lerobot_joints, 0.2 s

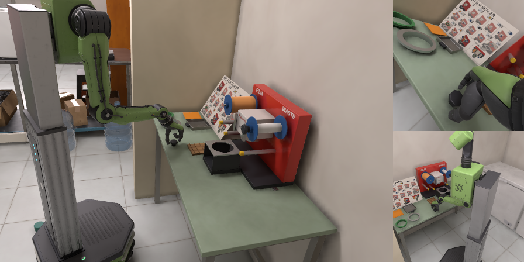R joints -4 1 87 -47 2, 462 -166 29, 0 0 -100, 100 -3 0, 38, tips 15 10 124, 15 83 125, 6 44 74, -10 40 66. Torso joints 822. Base. Camera -342 -1272 775, 59 68 -44, 78 -62 8
{"j1.pos": -3.6, "j2.pos": 1.3, "j3.pos": 87.5, "j4.pos": -46.6, "j5.pos": 2.0, "grip.pos": 40, "thumb_x.pos": 14.5, "thumb_y.pos": 10.2, "thumb_z.pos": 124.2, "index_x.pos": 15.1, "index_y.pos": 82.7, "index_z.pos": 125.0, "middle_x.pos": 6.3, "middle_y.pos": 44.1, "middle_z.pos": 73.9, "ring_x.pos": -9.9, "ring_y.pos": 40.1, "ring_z.pos": 66.1, "t1.pos": 821.5, "forward.pos": 0.0, "left.pos": 0.0, "turn_left.pos": 0.0}

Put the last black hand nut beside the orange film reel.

{"j1.pos": -3.6, "j2.pos": 1.3, "j3.pos": 87.0, "j4.pos": -46.2, "j5.pos": 2.0, "grip.pos": 40, "thumb_x.pos": 14.6, "thumb_y.pos": 10.0, "thumb_z.pos": 124.2, "index_x.pos": 15.1, "index_y.pos": 82.8, "index_z.pos": 125.1, "middle_x.pos": 6.3, "middle_y.pos": 44.1, "middle_z.pos": 74.0, "ring_x.pos": -9.9, "ring_y.pos": 40.0, "ring_z.pos": 65.7, "t1.pos": 821.6, "forward.pos": 0.0, "left.pos": 0.0, "turn_left.pos": 0.0}
